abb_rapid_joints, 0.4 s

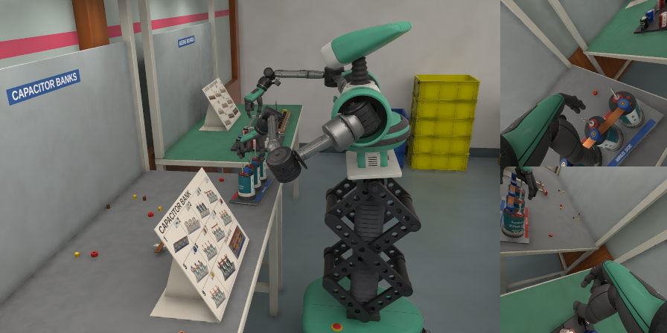R joints 113 77 -109 70 124 -65 -56, 524 -497 223, 1 0 -100, 76 65 1, 16, tips 15 25 124, 15 69 125, 6 44 74, -10 40 66, -21 39 59. L joints 64 21 -68 111 33 -88 56, 457 -57 157, -1 -1 -100, -94 34 0, 81, tips 15 1 124, 24 -95 126, 6 -95 125, -10 -40 66, -21 -39 59. Torso joints 264. Base. Camera 134 1675 784, 18 -92 -36, -98 -18 -3
T_ROB_R: MoveAbsJ [112.7,77.2,-108.9,69.7,124.2,-64.9,-55.8], vmax, fine, tool0;
T_ROB_R: g_MoveTo 16.2;
T_ROB_R: Set_thumb [15.3,25.2,124.1];
T_ROB_R: Set_index [15.2,69.1,125.2];
T_ROB_R: Set_middle [6.3,43.7,74.2];
T_ROB_R: Set_ring [-9.7,40.1,66.0];
T_ROB_R: Set_little [-21.2,39.3,59.1];
T_ROB_L: MoveAbsJ [63.8,21.1,-68.1,111.2,33.2,-87.6,56.1], vmax, fine, tool0;
T_ROB_L: g_MoveTo 81.1;
T_ROB_L: Set_thumb [15.2,1.0,124.2];
T_ROB_L: Set_index [23.5,-95.2,125.6];
T_ROB_L: Set_middle [6.1,-95.1,125.1];
T_ROB_L: Set_ring [-9.6,-40.4,65.9];
T_ROB_L: Set_little [-21.0,-39.4,59.3];
Set_torso [264.2];
Set_base [0.0,0.0,0.0];

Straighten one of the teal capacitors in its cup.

T_ROB_R: g_MoveTo 16.3;
T_ROB_R: Set_thumb [15.1,25.0,124.1];
T_ROB_R: Set_index [15.0,68.9,125.2];
T_ROB_R: Set_middle [6.1,43.9,73.7];
T_ROB_R: Set_ring [-9.8,40.1,65.5];
T_ROB_R: Set_little [-21.0,39.3,59.2];
T_ROB_L: MoveAbsJ [60.5,22.2,-70.3,110.2,29.2,-83.4,56.7], vmax, fine, tool0;
T_ROB_L: g_MoveTo 81.0;
T_ROB_L: Set_thumb [15.2,1.0,124.1];
T_ROB_L: Set_index [23.6,-95.5,125.5];
T_ROB_L: Set_middle [6.1,-94.9,125.1];
T_ROB_L: Set_ring [-9.6,-40.6,65.9];
T_ROB_L: Set_little [-21.0,-39.7,58.8];
Set_base [0.1,0.2,0.0];
